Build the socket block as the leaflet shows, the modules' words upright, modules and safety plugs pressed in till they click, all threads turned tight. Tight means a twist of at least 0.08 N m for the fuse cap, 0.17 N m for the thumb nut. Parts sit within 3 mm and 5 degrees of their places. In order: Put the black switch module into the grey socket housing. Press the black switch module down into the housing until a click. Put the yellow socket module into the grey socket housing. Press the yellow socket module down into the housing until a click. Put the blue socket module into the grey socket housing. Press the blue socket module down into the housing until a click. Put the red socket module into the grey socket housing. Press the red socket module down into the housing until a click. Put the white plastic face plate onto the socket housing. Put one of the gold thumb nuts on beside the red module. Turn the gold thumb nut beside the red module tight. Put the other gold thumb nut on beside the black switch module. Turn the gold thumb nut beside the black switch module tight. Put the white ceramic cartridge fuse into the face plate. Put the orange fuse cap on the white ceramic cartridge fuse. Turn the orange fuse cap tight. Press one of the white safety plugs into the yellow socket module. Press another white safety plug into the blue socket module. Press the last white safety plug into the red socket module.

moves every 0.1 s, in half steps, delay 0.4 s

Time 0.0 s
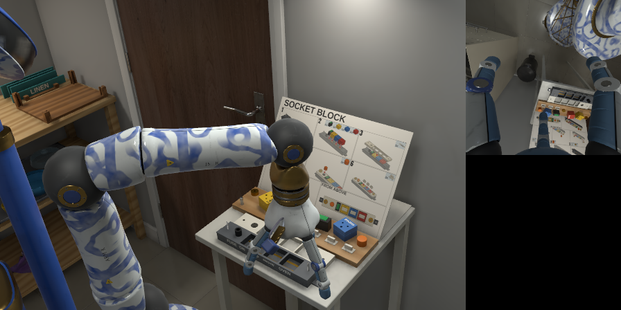C531 R515659415501600500447500585142t500418647i571541647m429541647e434600407

hold
R498500509t500506500i495497500m505497500
R497500523t500512500i490494500m510494500
R497500523i490494500m510494500
R499500512t500509499i491495499m509495499
Rt500506500i491495500m509495500
Rt500506500i490495500m510495500
Rt500506500i490494500m510494500
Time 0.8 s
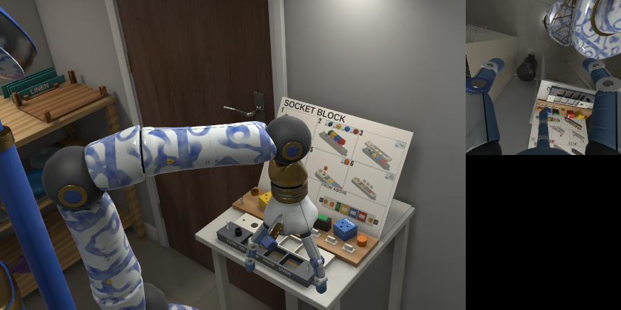C531 R514659418501600500447501585131t500427647i564537647m436537647e434600407

Rt500507500i490494500m510494500
Rt500507500i490494500m510494500
Rt500508500i490494500m510494500 B503505500
Rt500508500i490494500m510494500 B508516500
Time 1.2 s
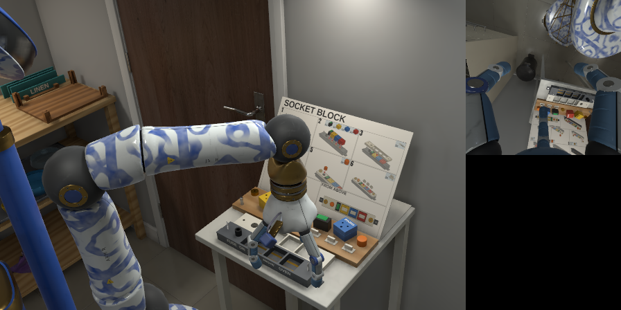C531 R514659418501600500447500585111t500434647i554531647m446531647e433600407

Rt500509500i496498500m504498500 B512527500
Rt500509500i496497500m504497500 B512528500
Rt500509500i497498500m503498500 B508518500
Rt500501500
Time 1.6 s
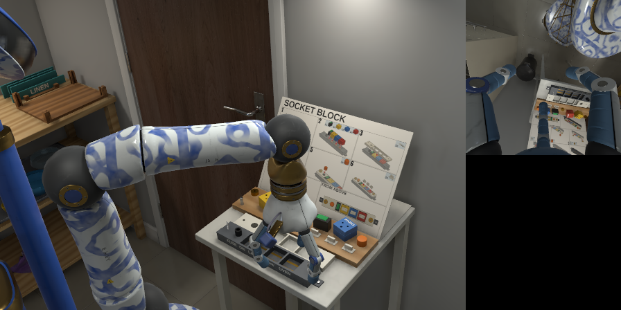C531 R514659419501600500447500585088t500443647i543525647m457525647e433600408

Rt500514497i479488494m521488494
Rt500503500i499500500m501500500
Rt500504500
hold
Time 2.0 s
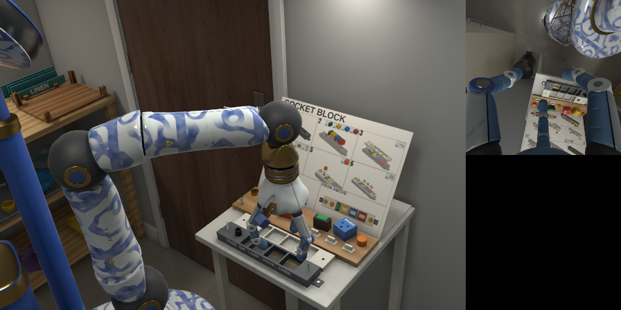C531 R512659431501600500447501585070t500455647i536521647m464521647e432600418

hold
hold
hold
R505508517500502500500t500503500i497498500m503498500
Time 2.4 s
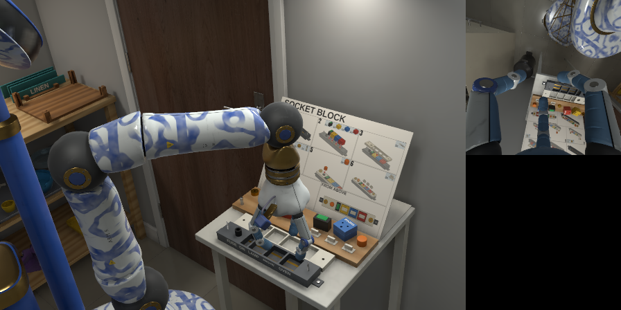C531 R513659430501600500447500585060t500460646i532518646m468518646e432600418

R513518536500504500500t500505500i495497500m505497500
R521530560500514500500
R528538578500524500500t500505500i495497500m505497500
R532546592500534500500t500504500i496498500m504498500
R533548597500542500500t500501500i499499500m501499500
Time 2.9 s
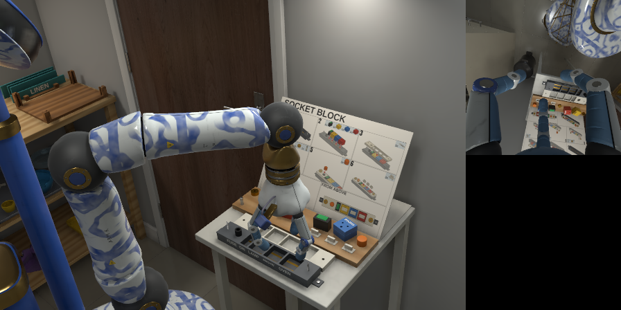C531 R513660431501600500447500585063t500460646i534520647m466520647e432600419

R534550598503546500500t500510497i486492495m514492495
R534548598501546498500t500502500i499499500m501499500
R536550600501546498500t500508498i490494496m510494496
R535550601501546498500t500497502i506503502m494503502
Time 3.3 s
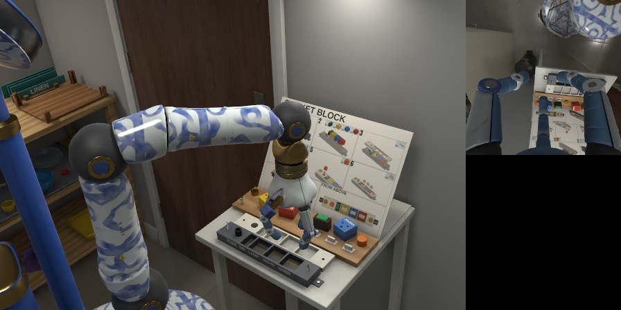C531 R517666444501600499458501591052t500466646i529517647m471517647e441599424

R534550598503546500500
R534548598503548500500
R536548600501548498500i503502501m497502501
R536548600501546498500
